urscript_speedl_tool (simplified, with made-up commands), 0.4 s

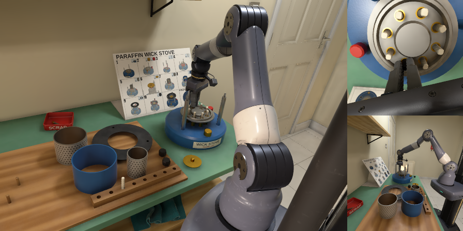R 146 527 994, 0 100 0, -59 0 -81, 9. Base. Camera 650, 5 51 86, 99 -10 0

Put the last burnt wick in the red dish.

speedl(in_tool([0.000, 0.002, -0.051, 0.00, 0.00, 0.00]), a=5)
rq_move(239)
set_base([0.000, 0.000, 0.000])
